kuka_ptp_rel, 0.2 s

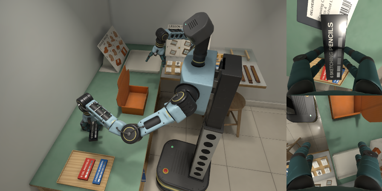R joints 35 83 -20 137 89 -98 50, 362 -294 251, 17 0 -98, 98 0 17, 112, tips 19 -66 131, 19 66 131, -19 66 131, -19 -66 131. L joints 53 35 -38 72 52 -104 45, 565 306 126, 0 0 -100, -89 -45 0, 44, tips 19 30 130, 19 -31 131, -19 -31 131, -19 30 131. Torso joints 702. Base. Camera 26 850 1027, 27 -68 -68, -94 -34 -3

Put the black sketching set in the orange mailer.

R: PTP_REL {A1 -0.13, A2 0.36, A3 0.13, A4 0.24, A5 0.19, A6 0.28, A7 0.09}
L: PTP_REL {A1 -8.50, A2 6.48, A3 1.83, A4 18.21, A5 4.27, A6 -2.75, A7 7.98}
L: GRIP(29.2)
